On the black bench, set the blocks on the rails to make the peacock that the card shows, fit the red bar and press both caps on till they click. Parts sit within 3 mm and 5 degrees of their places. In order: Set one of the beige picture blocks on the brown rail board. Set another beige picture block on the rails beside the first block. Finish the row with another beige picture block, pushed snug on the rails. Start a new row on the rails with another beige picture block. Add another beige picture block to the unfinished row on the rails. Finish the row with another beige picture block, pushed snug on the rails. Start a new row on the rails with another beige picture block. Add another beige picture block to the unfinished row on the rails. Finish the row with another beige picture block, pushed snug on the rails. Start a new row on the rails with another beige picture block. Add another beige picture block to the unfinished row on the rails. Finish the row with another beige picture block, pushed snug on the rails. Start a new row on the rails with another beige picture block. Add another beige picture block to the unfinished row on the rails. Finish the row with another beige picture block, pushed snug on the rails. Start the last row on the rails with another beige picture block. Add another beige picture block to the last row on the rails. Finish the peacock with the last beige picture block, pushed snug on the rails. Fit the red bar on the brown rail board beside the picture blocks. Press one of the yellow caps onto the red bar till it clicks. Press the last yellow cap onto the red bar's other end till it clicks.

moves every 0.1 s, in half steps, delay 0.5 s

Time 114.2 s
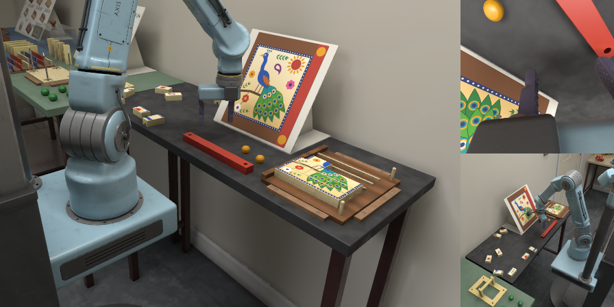C526 R499597486500600500401500486064e445489465

hold
hold
R498500517
R492500538500496500500
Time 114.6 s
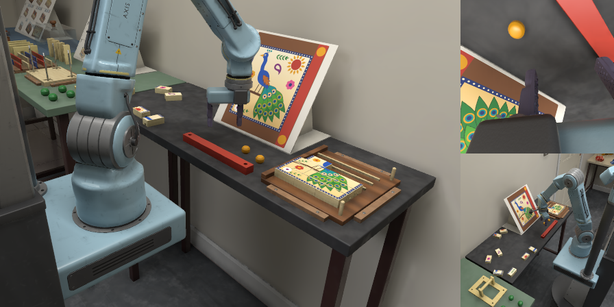C526 R503597482500600500401500486064e451489459

R477500571500484500500
R466500597500470500500
R451502618500452500500
R439502628500440500500
R438500634500436500500
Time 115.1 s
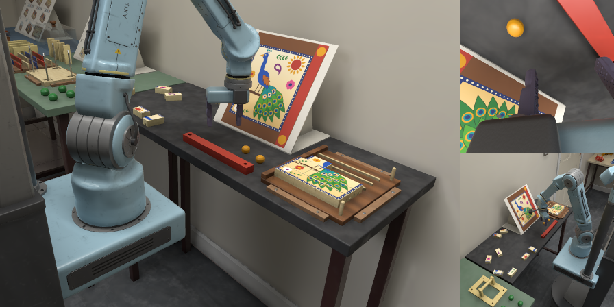C526 R503597484500600500401500486064e450489460

R449502635500436500500
R467502634500446500500
R484502636501456498500
R508502634501476489500
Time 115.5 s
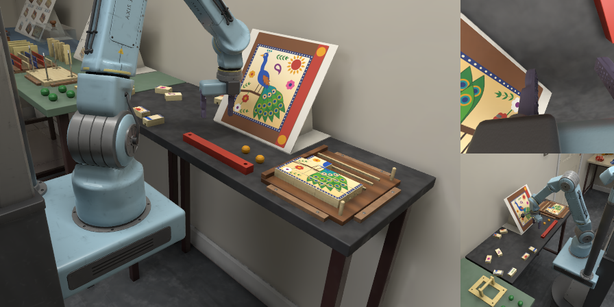C526 R496597503500600500406500465064e448491468

R526502630500492478500
R538504623501500476500
R545506618503502481500
R544512599
